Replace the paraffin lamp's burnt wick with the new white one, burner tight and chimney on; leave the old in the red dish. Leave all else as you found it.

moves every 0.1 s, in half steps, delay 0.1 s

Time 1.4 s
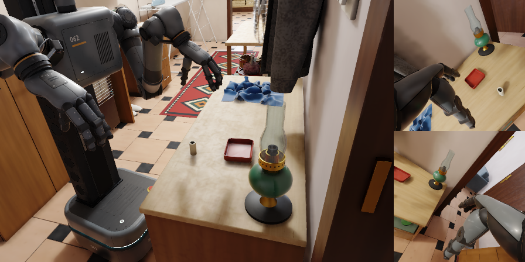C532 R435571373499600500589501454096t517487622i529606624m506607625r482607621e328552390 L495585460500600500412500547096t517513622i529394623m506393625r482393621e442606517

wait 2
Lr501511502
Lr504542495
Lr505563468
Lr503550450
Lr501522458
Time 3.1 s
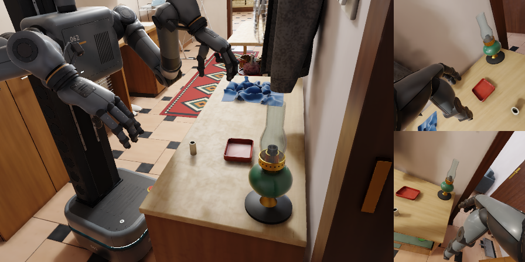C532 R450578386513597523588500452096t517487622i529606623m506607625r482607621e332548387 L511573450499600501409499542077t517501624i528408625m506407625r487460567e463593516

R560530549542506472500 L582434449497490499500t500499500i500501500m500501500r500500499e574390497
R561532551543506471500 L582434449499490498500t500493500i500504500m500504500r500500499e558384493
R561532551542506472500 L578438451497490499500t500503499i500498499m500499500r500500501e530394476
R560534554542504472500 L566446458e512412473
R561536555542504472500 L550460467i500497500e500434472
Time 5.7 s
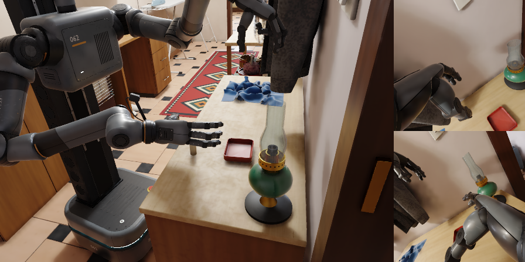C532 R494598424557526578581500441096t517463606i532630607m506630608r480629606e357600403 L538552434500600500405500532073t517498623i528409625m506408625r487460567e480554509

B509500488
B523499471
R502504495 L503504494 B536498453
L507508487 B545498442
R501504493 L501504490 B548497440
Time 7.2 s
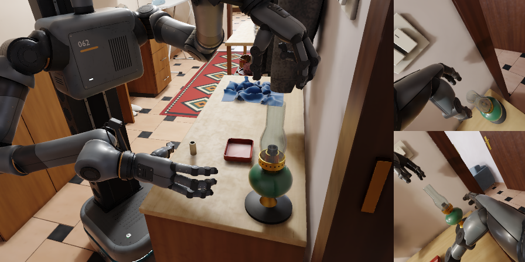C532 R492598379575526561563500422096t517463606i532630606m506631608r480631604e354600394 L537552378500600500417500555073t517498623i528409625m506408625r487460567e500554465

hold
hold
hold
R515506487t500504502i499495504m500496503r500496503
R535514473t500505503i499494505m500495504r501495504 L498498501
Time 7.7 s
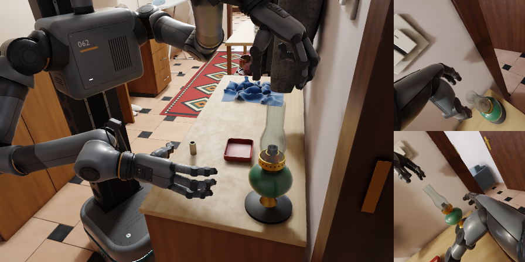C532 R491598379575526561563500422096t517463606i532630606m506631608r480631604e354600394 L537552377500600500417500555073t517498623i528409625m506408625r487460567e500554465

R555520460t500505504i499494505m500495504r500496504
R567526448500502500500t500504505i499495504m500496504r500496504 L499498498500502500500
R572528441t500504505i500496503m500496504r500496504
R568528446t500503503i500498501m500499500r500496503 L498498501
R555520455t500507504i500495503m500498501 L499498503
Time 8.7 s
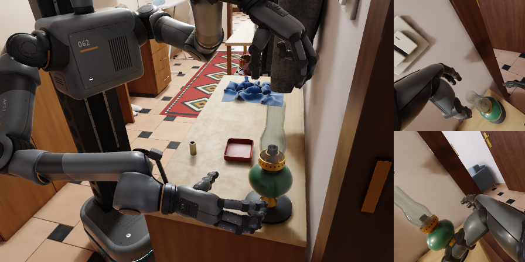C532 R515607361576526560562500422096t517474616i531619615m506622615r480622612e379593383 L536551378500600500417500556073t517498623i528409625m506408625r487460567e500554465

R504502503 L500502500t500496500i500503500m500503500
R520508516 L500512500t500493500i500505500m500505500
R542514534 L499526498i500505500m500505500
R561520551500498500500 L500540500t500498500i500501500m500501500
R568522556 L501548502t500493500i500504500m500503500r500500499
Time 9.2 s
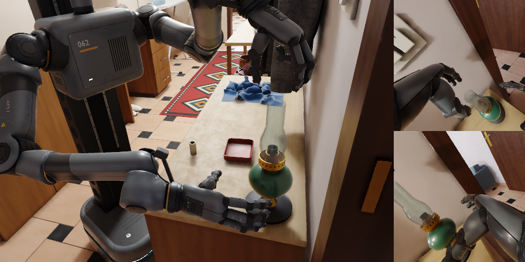C532 R519608364576526560562500422096t517472615i531620614m506622615r480622612e383595385 L536554377500600500417500556063t517493623i527413625m506413625r487460567e500556465

R560518549 L501552502t500499500i500502500r500500501
R544516537 L501548502t500495500i500503500r500500499
R533512525 L497538499t500502500i500500501r500500501
R528508521 L497528499i500499500
R517506514 L499516498i500499500
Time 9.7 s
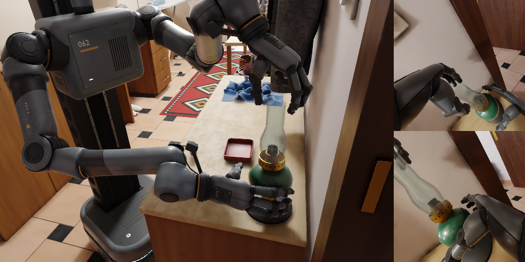C532 R533613376575526560563500422096t517472615i531620614m506622615r480622612e396599393 L536566377500600500417500556056t517488623i527416625m506416625r487460566e500564468

L500504500
R500500500 Lr500500499
hold
hold
hold
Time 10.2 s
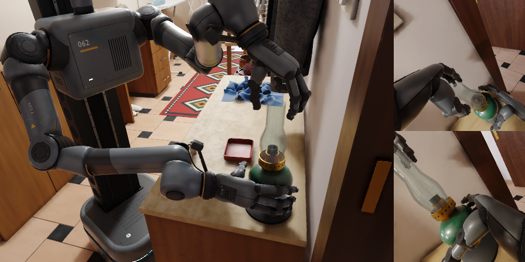C532 R536614377576526560562500422096t517472615i531620614m506622615r480622612e398600395 L536568377500600500417500556059t517491623i527415625m506416625r487460566e500565469

L501500502
L501498502
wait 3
Rt500506502i499495504m500495504r501495504 Lt500494500i500505500m500506500
Rt500512505i499490507m500489507r501489507 Lt500488500i499510500m500511500
Rt500512506i499488508m500488508r501488508 Lt500488500i499511500m500512500
Rt500510505i499487507m500488505r501488506 Lt500490500i499512500m500512500
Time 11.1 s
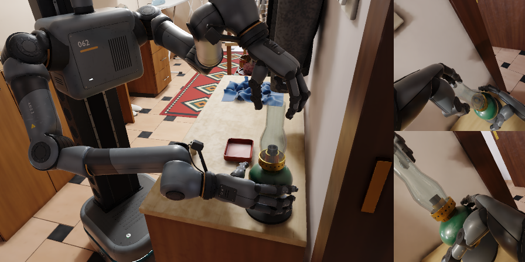C532 R536614377576526560562500422096t517478617i530616618m506617619r481616616e398600395 L536568377500600500417500556048t517485623i527420625m506421625r487460566e500565469

Rt500505502i499486504m500488502r501488503 Lt500491500i499513500m500512500
Rt500504502i500498501m500488501r501488501 Lt500498500i500502500m500505500
Ri500501500m500498501r500496500 Lt500500499i500503499m500501500
R498500505t500510503i500498501m500497501 L499502503t501492498i500506498m500502498r500500499
Rt500519505i499490503m500495501 L501500502t501485497i499510498m500506497r500500497
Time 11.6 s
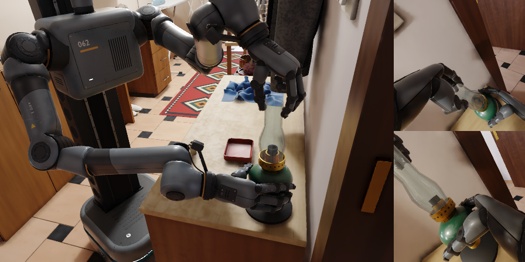C532 R536614377576526560562500422096t517485621i529608623m506606624r483599621e398600395 L536568377500600500417500556032t517480624i526429625m506433625r487460566e500565469

Rt500520504i499488503m500492501 Lt502480496i499511498m500507497
Rt501518504i499487504m500489501r500499500 L501500502r500500497
Rt501516503 Li499512497m500508497r500500497
Lr500500497
R502502503 Lr500500497
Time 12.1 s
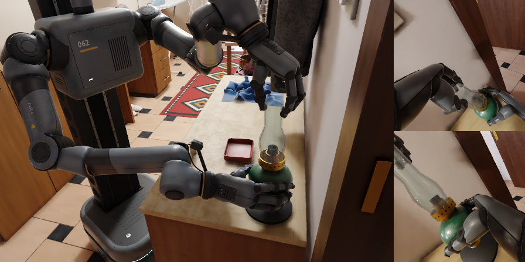C532 R535613377576526560562499422096t517491623i529607623m506607624r483600621e398600395 L536568378500600500417500556029t516478623i526430625m506434624r487460562e500565469

R502502503
Lr500499497
hold
L500492500
L500474500r500499499
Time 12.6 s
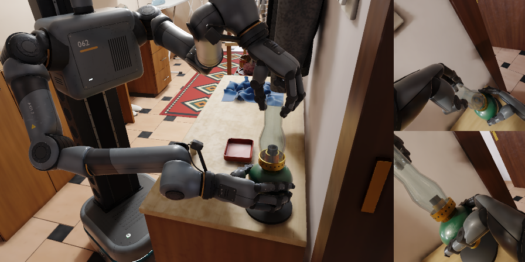C532 R536613377576526560562499421096t517491623i529606623m506606624r483599621e398600395 L536568378500600500417500556029t516478624i526430625m506434624r487459558e500565469

L501456502
L501440502
L506448515500502500500
L512468534500506500500
R502502503 L524500560500512500500
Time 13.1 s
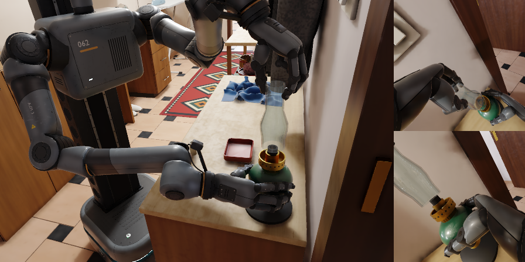C532 R536613377576526560562499421096t517491623i529606623m506606624r483599621e398600395 L536557379500600500418500557029t516478624i526430625m506434624r487458557e501559467

L532526578500522500500
L538550589500530500500e536568581
L538564591501534502500
R501502502 L535576586503536501500
L531584576502536499500
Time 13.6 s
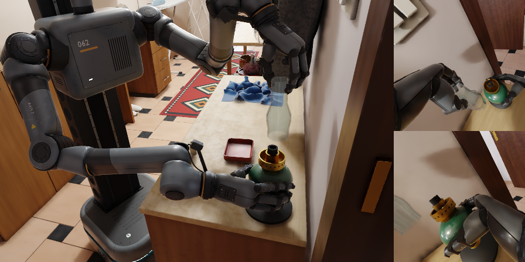C532 R536613377576526560562499421096t517490623i529606623m506606624r483599621e398600395 L544565399500600500432500573029t516478624i526430625m506434624r487458557e508574484

L529592568500536500500
L523598558501534502500
L517600543501528502500
L512600525500520500500
L507582512500510500500
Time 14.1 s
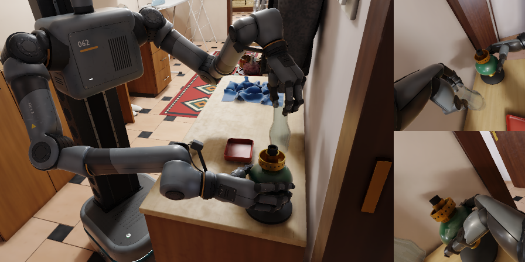C532 R536613377576526560562499421096t517490623i529606624m506606624r483599621e398600395 L551590415500600500458500591029t516478624i526430625m506434624r487458557e507590505

L503558505
Rt502516503 L500534500
L500520500
L500512500
hold
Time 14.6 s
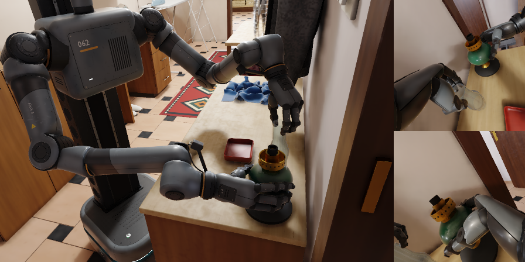C532 R536613377576526559562499421096t517490623i529606624m506606624r483599621e398600395 L552604417500600500462500592029t516478624i526430625m506434624r487458557e504595509

hold
Lt502485497i499509498m500505499r500499500
Lt501495499i500503499m500502499r500499500
Lt500501500i500499500m500499500r500501500
L500500500t500501500i500499500m500499500r500501500
L500492500t500502500i500498500m500498500
L500480500500502500500t500502500i500498500m500498500
R500502504 L501460502t500505500i501495500m500493500r500500502
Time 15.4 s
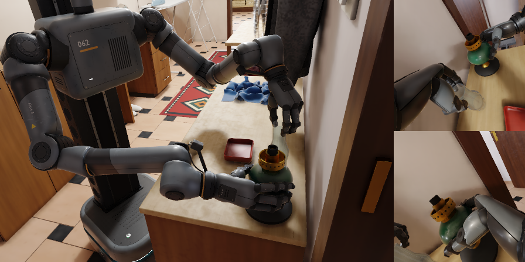C532 R536613377576526559562499421096t517490623i529606624m506606624r483599621e398600395 L551604417500600500462500592034t516480624i526428625m506432624r487458557e504595509

L500444500t500510500i501490500m500488500r500501505
L492432482500510500500t501513500i501487500m500484500r500501505
L484426459500520500500t501516500i501485500m500482500r500501506
L472432431500532500500t500517500i502484499m500482500r500501505
L463448410500540500500t500513500i501488500m500486500
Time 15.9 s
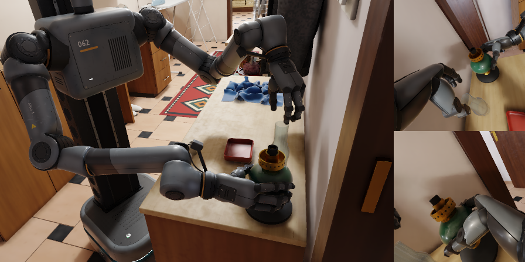C532 R536613377576526559562499421096t517491623i529606624m506606624r483599621e398600395 L550589413500600500469500595065t517494624i527413625m506414625r487459563e508588503

Rt501515503 L458462397500544500500i501492500r500500502
L455476392500544500500
L457492396498542501500
L462508409498536501500
L475526439497522499500
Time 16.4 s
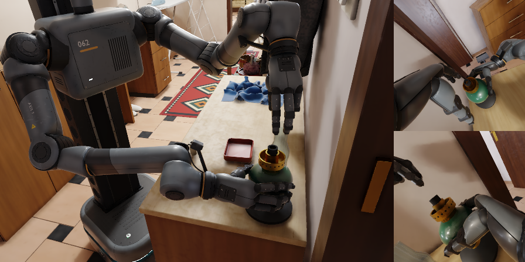C532 R536613377576526559562499421096t517491623i529606624m506606624r483599621e398600395 L539580387500600501507499600091t517507624i529399625m506400625r487460566e508571482

L489534467497510499500
L499526489
hold
L500502500
L500500500
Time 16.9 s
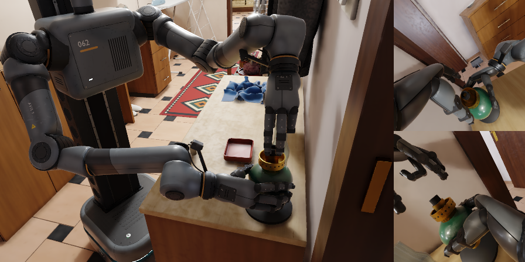C532 R536613377576526559562499421096t517490623i529606624m506606624r483599621e398600395 L536586378500600500518500598091t517507624i529399625m506400625r487460567e505567475

hold
hold
R499502503t500522504i499484504m499487502 L501520497t500495500i500504500m500505500
Rt500524504i499483504 L503540494t500489500i499510500m500511500
Rt501525504i499483504 L503550496t500489500i499510500m500512500
Ri499484504m499486501 L501544497t500490499i499509499m500512500
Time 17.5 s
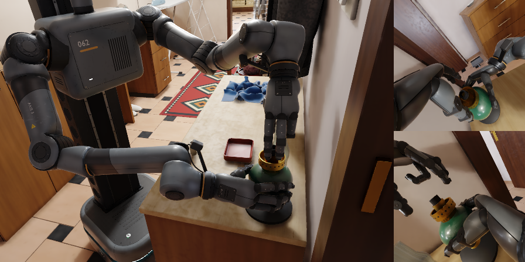C532 R536613377576526560562499421096t517491623i529605624m506606625r483599621e398600395 L536590377500600500518500598080t517502624i528405625m506405625r487460567e505569475

L500536500t500489500i499509500m500512500
L500526500t500488500i499510500m500512500
Lt500489500i499511500m500508500
L501506502t500502500i500503500m500501500
Lt501491499i500502499m500505498r500500499
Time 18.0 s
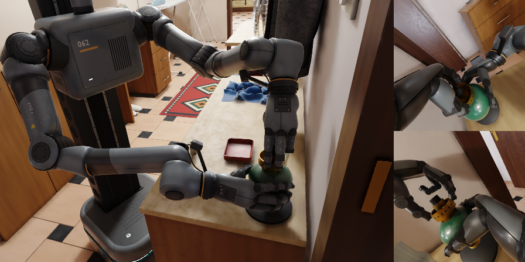C532 R535613377576526560562499421096t517491623i529605624m506606625r483599621e398600395 L536597376500600499518501598053t517489624i527419625m506419625r487460567e504572476

Lt501480497i500507499m500510497r500500497
R502502503 L502504503t502471495i499512499m500514497
Rt501524504i499482504m499486501 Lt502473495i499512499r500500497
L502502503502498499500t502472495i499514499m500516497r500500497
L501502502500488500500i499514498r500500497
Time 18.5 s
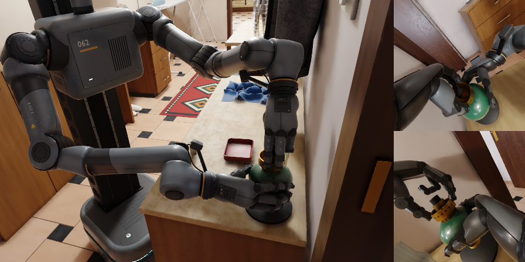C532 R535613377576526560562499421096t517491623i529605624m506606625r483599621e398600395 L536598376500600499518501598052t517487623i527419625m506419624r487460563e504572476

L501504502501476502500r500500497
L502504503501466502500
L504504503502460499500t506472494m500517496r500499497
L505504504502458499500
L505504504500458500500
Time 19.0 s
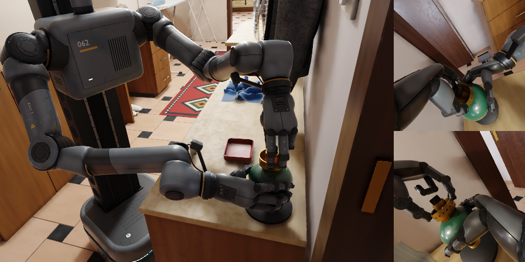C532 R535613377576526560562499422096t516491623i529605624m506606625r483599621e398600395 L536598376500600500496500600051t514487623i527419625m506419624r487459559e503577478

L505504504501458502500r500499499
L504504503501458502500
Rt502524504i499483504m499485501 L502504503502462499500
L502504503502468499500
L502504503501482502500
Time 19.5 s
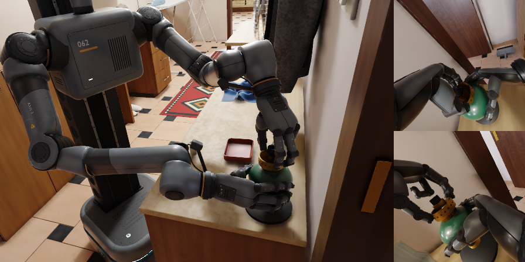C532 R535613377576526560562499422096t516491623i529605624m506606625r483599621e398600395 L536598376501600499458501591051t518486623i527418625m506419624r487458557e500581479

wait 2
Lt501479497i499511499m500513498
Lt500493500i500504500m500504500
L500500504t500501500i500499500m500499500
L505496509t500501500i500499500m500499500
L522496527t500502500i500499500m500499500
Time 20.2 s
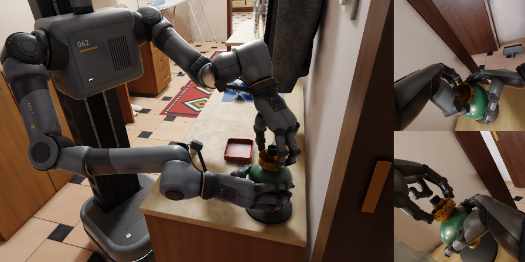C532 R535613377576526560562499422096t516491623i529605624m506606625r483599621e398600395 L536598377500600500454500589055t518488624i527416625m506416625r487458557e500581479

L536496551500498500500t500503500i500499500m500499500
L529498576t500507500i500499500m500496500r500501501
Rt503523504i499483504m499485501 L505498587t500511500i500497501m500490500r500501505
Ri499483504m499485501 L469498575t499511500i500497501m500489500r500501505
R502502503i499483504m499485501 L441498549i500497501m500494500r500501506
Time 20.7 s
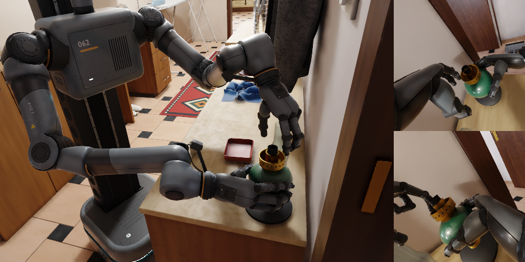C532 R535613377576526560562499422096t517491623i529605624m506606625r483599621e398600395 L540597393500600499453501588074t517497624i528404625m506409625r487459560e502587489

Ri499483504m499485501 L431500516r500501505
Ri499483504m499485501 L429500485
Ri499483504m499485501 L436502467i500495499r500500502
Ri499483504m499485501 L442500457i501494498
Ri499483504m499485501 L463500443
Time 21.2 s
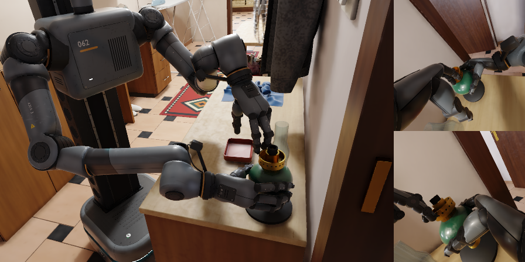C532 R535613377576526560562499422096t517491623i529605624m506606625r483599621e398600395 L524597393500600499453501588080t517502624i528403625m506409625r487460566e498594492

Ri499482504m499485501 L489502428i500502500m500494500
Ri499482504m499485501 L526502432i500504500m500490500
Ri499482504m499485501 L559504453m500487500
R502502503i499483504m499485501 L576502489i500502500m500491499
Rt502523504i499483504m499485501 L577502519
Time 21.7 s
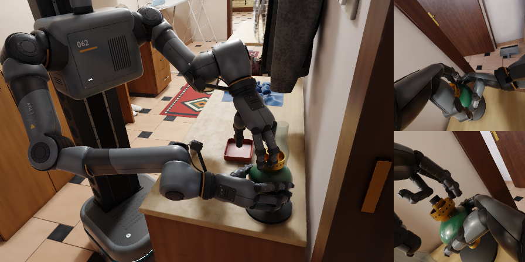C532 R535613377576526560562499422096t517491623i529605624m506606625r483599621e398600395 L526597378500600500454500589083t517502624i528405624m506401624r487460566e497586480

R502502503i499483504m499485501 L570498534
Ri499483504m499485501 L558500543m500503500
Ri499483504m499485501 L539500561i499506501m500504501
Rt502523504i499483504m499485501 L512498574i499508502m500504501
Ri499483504m499486501 L474500568i499509502
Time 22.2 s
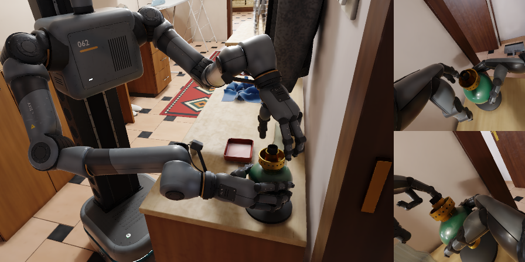C532 R536613377576526560562499422096t517490623i529605624m506606625r483599621e398600395 L541597389500600499453500588085t517502624i529399623m506402624r487460566e502586486

R503502501i499483504m499486501 L443500546i499509501m500502500
R502502499i499483504m499485501 L431500511
Ri499483504m499485501 L431500484503502501500i500502500
Ri499483504m499485501 L437502469i500497500
Ri499484504m499486501 L445500460i500496500
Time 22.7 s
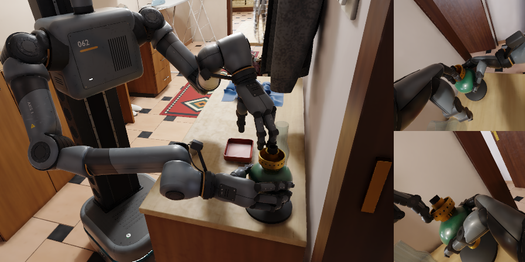C532 R536613377576526560562499422096t517490623i529605624m506606625r483599621e398600395 L525597394500600500453501588076t517502624i528409625m506409624r487460566e498594492

Ri499483504m499486501 L463502443m500495500
Ri499483504m499485501 L491504427m500492500
Ri499483504m498485501 L529504433m500489501
Ri499483504m498485501 L560506452m500488501
Ri499484504m498486501 L574504488m500492500
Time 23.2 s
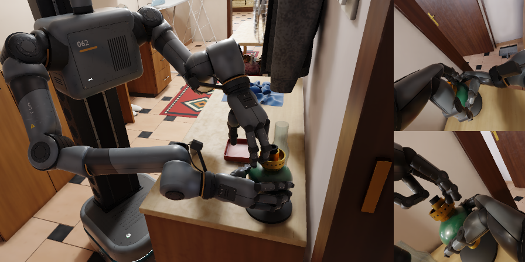C532 R536613377576526560562499422096t517490623i529604624m506605625r483599621e398600395 L523597379500600500454500589080t517502624i528406625m506404625r487460566e496588482

R501502502i499484504m498486501 L574502518
Ri499484504m498486501 L570498534m500501500
Ri499484504m498487501 L560498542m500503500
Ri499484504m498487501 L541500560m500505500
Ri500484504m498487501 L511498572i499506501
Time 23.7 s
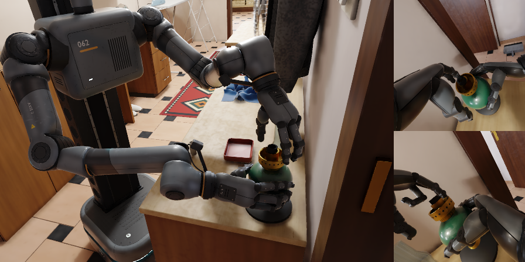C532 R536613377576526560562499422096t517489623i529604624m506605625r483599621e398600395 L540597385500600500454500589085t517502624i528400624m506401625r487460566e501584483

Ri500484504m498487501 L474500568i499508501m500503500e502538556
Ri500485503m498487501 L444500547i499509501
R500504500t503524504i500485503m498487501 L429500512i499506501
Ri500484504m498487501 L428500483i500501500
Ri499483504m498488501 L434500468i500498500
